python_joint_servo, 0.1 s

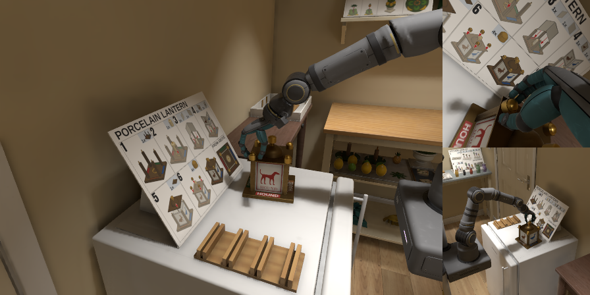R joints -30 20 -26 103 1 24 12, 557 57 133, -1 0 -100, 100 -9 -1, 28, tips 13 19 104, 17 59 106, 4 59 106. Torso joints 543. Base. Camera 343 727 459, 39 -83 -40, -91 -41 -3
arm.servo_j([-0.529, 0.341, -0.457, 1.795, 0.021, 0.419, 0.213])
arm.gripper.move(0.028)
arm.move_thumb(0.013, 0.019, 0.104)
arm.move_index(0.017, 0.059, 0.106)
arm.move_middle(0.004, 0.059, 0.106)
torso.move(0.543)
base.move(0.000, 0.000, 0.000)

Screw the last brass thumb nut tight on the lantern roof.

arm.servo_j([0.023, 0.343, 0.031, 1.742, 0.485, 0.506, -0.770])
arm.gripper.move(0.027)
arm.move_index(0.018, 0.060, 0.106)
